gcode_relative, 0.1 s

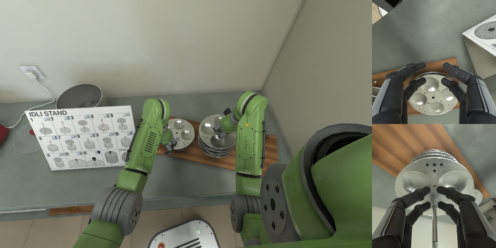R 442 -313 156, 29 7 -96, -24 97 0, 12, tips 18 -14 146, 18 13 146, -18 14 147, -18 -14 146. L 479 -46 100, -2 2 -100, 71 71 0, 33, tips 18 25 146, 18 -25 146, -18 -25 147, -18 24 147. Base. Camera 101 -25 808, 54 -18 -82, -32 -95 0

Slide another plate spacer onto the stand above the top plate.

T1 G91 G1 X0.0 Y0.0 Z0.0 A0.0 B0.0 C0.0 S11.8
